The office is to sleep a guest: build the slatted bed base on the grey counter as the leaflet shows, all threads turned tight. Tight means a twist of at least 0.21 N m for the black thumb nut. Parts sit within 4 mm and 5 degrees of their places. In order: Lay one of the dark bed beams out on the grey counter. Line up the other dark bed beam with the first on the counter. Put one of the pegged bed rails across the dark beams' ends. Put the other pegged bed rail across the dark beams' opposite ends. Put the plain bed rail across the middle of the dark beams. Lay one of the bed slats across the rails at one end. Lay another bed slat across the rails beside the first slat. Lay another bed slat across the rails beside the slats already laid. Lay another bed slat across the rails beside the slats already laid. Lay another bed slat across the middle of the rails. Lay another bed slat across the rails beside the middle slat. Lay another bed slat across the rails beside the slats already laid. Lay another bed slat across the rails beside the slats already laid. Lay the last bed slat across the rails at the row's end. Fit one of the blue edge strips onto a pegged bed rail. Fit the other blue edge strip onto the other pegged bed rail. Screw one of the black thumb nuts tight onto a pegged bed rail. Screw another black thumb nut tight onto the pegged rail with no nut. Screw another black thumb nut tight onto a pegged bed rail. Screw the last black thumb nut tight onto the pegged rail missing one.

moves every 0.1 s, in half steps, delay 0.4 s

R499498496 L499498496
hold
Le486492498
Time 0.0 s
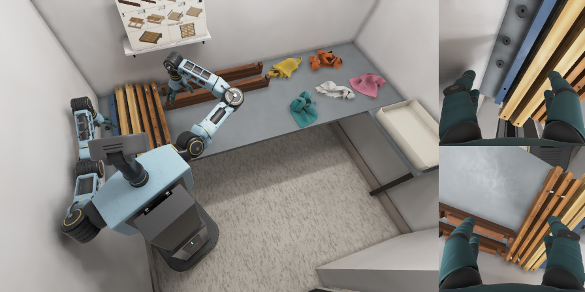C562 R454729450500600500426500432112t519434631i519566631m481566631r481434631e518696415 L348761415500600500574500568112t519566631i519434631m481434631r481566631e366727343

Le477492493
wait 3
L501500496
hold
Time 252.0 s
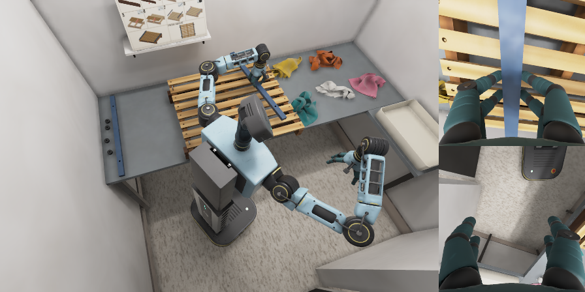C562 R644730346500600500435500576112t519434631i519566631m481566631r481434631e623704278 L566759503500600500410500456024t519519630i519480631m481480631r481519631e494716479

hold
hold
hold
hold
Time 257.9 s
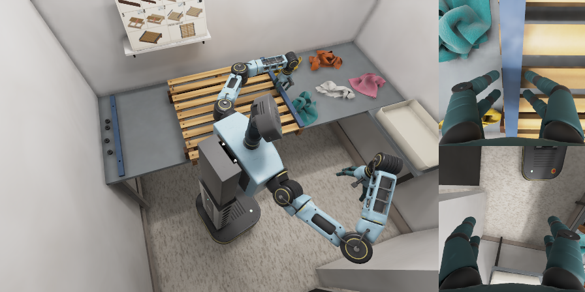C562 R649730331500600500447500585112t519434631i519566631m481566631r481434631e618704267 L604771506500600500405500469039t519528631i519473631m481473631r481528631e531721481

L398488491498546500500
L383506489498548502500
L377516487498550502500
L375524488498548502500
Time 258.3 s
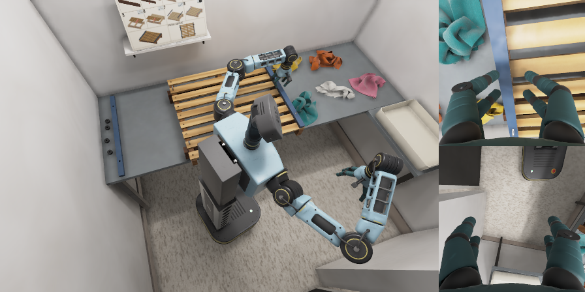C562 R649730331500600500447500585112t519434631i519566631m481566631r481434631e618704267 L598761505501600501402501483039t519528631i519473631m481473631r481528631e526716483

L379526489498546502500
L395524489498540502500
L418518492498532502500
L449512493498520502500
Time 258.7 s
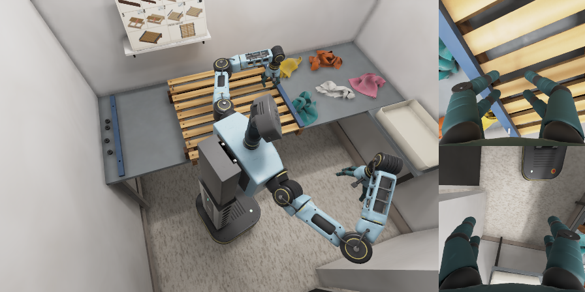C562 R649730331500600500447500585112t519434631i519566631m481566631r481434631e618704267 L583761504501600501400501506039t519528631i519473631m481473631r481528631e508717485

hold
hold
hold
L498500498500500500500
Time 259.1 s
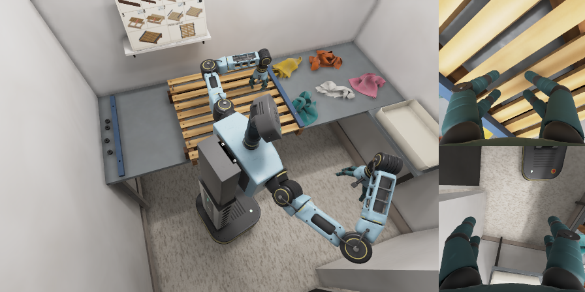C562 R649730331500600500447500585112t519434631i519566631m481566631r481434631e618704267 L564765502500600500405500531039t519528631i519473631m481473631r481528631e491718483

hold
B500500502
B499501509
B497503519
B495505529
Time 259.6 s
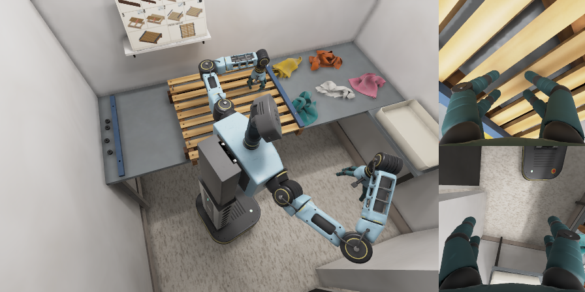C562 R649730332500600500447500585112t519434631i519566631m481566631r481434631e618704267 L562766502500600500406500533039t519528631i519473631m481473631r481528631e489718482

B494507538
B493508548
B491509556
B490510563
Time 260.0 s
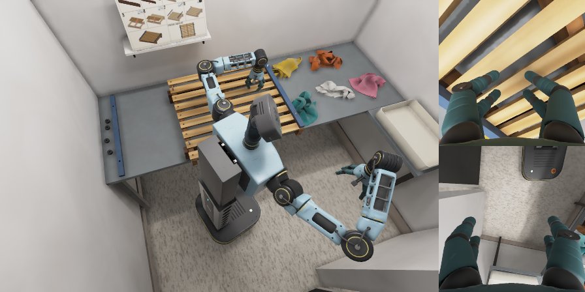C562 R649730335500600500445500583112t519434631i519566631m481566631r481434631e620704270 L558766503500600500405500531039t519528631i519473631m481473631r481528631e485718481

B489511569
B488512575
B487512579
B487513582
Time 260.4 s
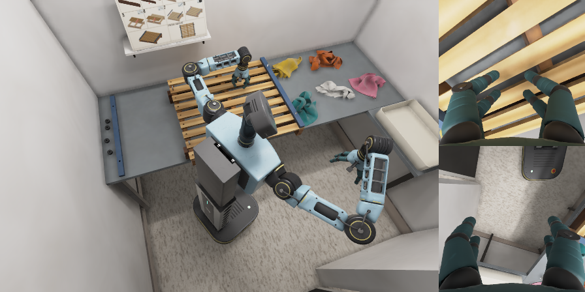C562 R646730352500600500434500575112t519434631i519566631m481566631r481434631e626704284 L534766507500600500402500518039t519528631i519473631m481473631r481528631e464718476

B487513584
B487513584
B487513583
B487512581
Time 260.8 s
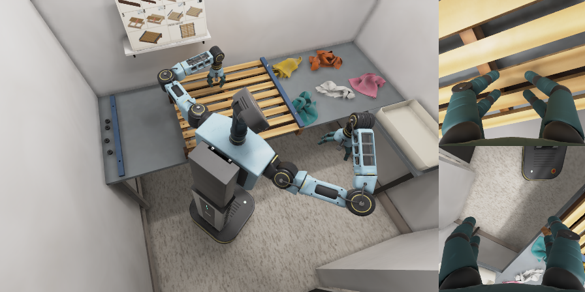C562 R638730379500600500420500559112t519434631i519566631m481566631r481434631e633704308 L495766507500600500400500496039t519528631i519473631m481473631r481528631e434718461

B488512578
B488511573
B489511567
B491510560
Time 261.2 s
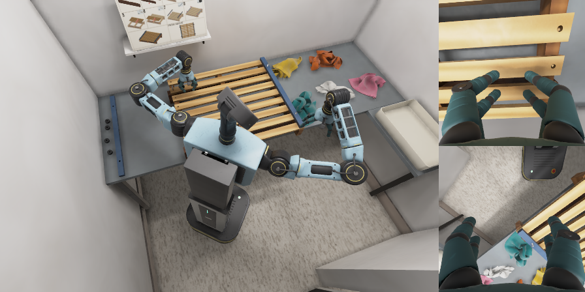C562 R624730404500600500409500541112t519434631i519566631m481566631r481434631e634704337 L457766498500600500403500475039t519528631i519473631m481473631r481528631e404718437

B492508553
B493507544
B495506535
B497504525
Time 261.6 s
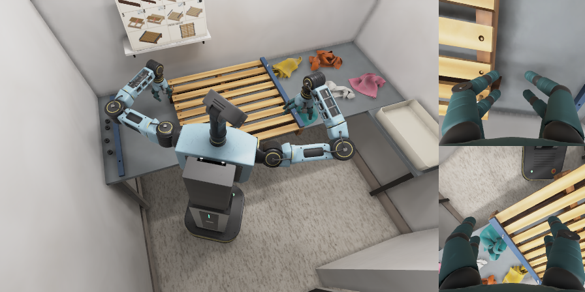C562 R602730428500600500402500517112t519434631i519566631m481566631r481434631e629704362 L417766478500600500412500452039t519528631i519473631m481473631r481528631e383718410

B498502515
hold
hold
hold
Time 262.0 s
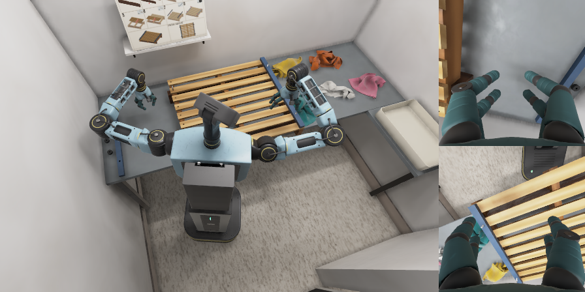C562 R587730438500600500400500504112t519434631i519566631m481566631r481434631e623704377 L398766464500600500419500441039t519528631i519473631m481473631r481528631e373718392

hold
hold
L478512487500504500500
L452526479500510500500
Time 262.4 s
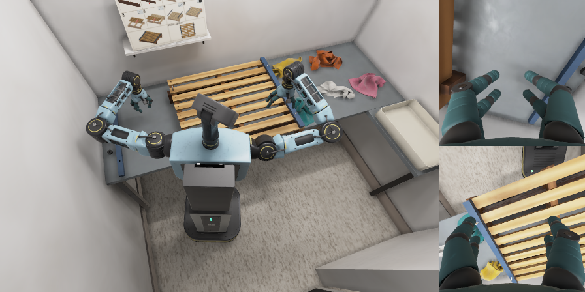C562 R584730440500600500400500501112t519434631i519566631m481566631r481434631e622704380 L394766461500600500421500439039t519528631i519473631m481473631r481528631e371718388

L422544465500516500500
L399554456500520500500
L385562448500524500500
L379566445500524500500
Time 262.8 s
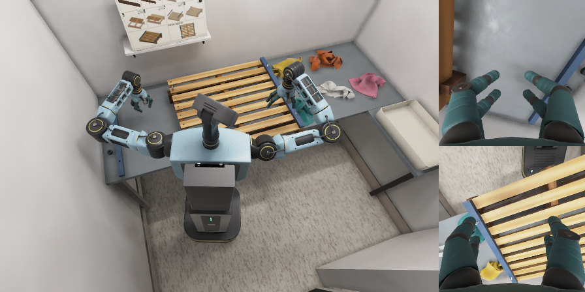C562 R585730440500600500400500502112t519434631i519566631m481566631r481434631e622704380 L394766460500600500421500439039t519528631i519473631m481473631r481528631e371718388

L377566445502524502500
L377566445502524502500
L377564445500524502500
L381560446500524502500
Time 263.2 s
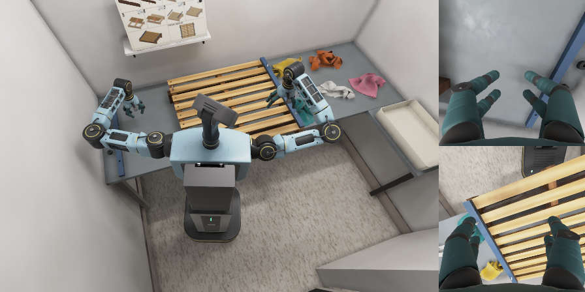C562 R585730440500600500400500502112t519434631i519566631m481566631r481434631e622704380 L382773455500600499416500446039t519528631i519473631m481473631r481528631e369717379

L398552454500520502500
L420542465500516502500
L450532477
L476524487
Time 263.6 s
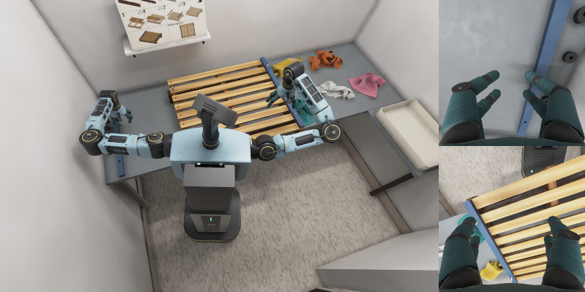C562 R584730440500600500400500502112t519434631i519566631m481566631r481434631e622704380 L362784447501600500409501458039t519528631i519473631m481473631r481528631e368716371

L493518495
L500512498
hold
hold
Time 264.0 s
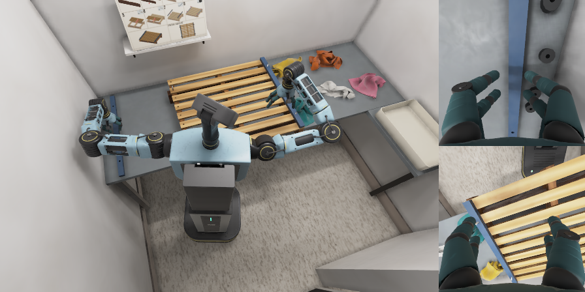C562 R584730440500600500400500502112t519434631i519566631m481566631r481434631e622704380 L345793440501600500405501469039t519528631i519473631m481473631r481528631e368716370

hold
hold
hold
hold
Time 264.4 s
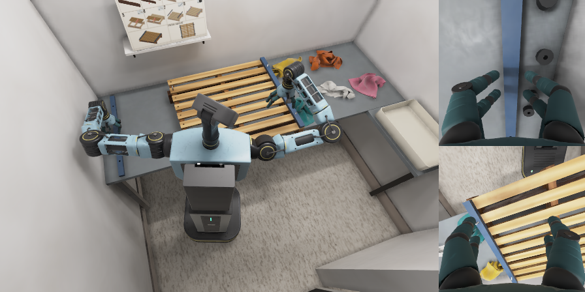C562 R584730440500600500400500502112t519434631i519566631m481566631r481434631e622704380 L344796439500600500405500470039t519528631i519473631m481473631r481528631e368717371

L502498500
L504498499
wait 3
L502514498
L502530498
L502542498
